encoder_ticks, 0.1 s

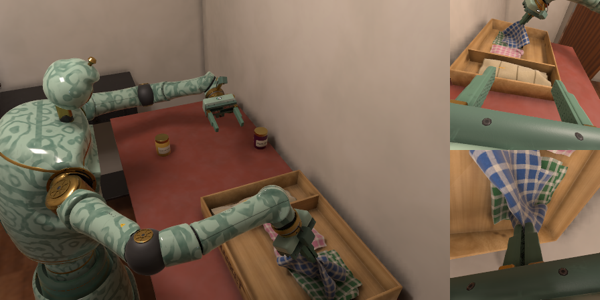R joints 128 65 -111 76 -123 79 -129, 647 -545 129, 48 -23 -85, 79 54 30, 2. L joints 93 22 -61 73 144 -67 145, 621 -35 221, 0 -96 -28, -100 0 -1, 80. Torso joints 201. Base. Camera 239 -1020 906, 28 75 -60, 93 -35 -1
3504,2791,785,2913,653,2942,576,2,3109,2304,1355,2879,3689,1280,3698,80,201,0,0,2048

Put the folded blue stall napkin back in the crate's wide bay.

3501,2820,785,2952,641,2943,620,3,3110,2303,1355,2879,3689,1280,3698,80,201,0,0,2048
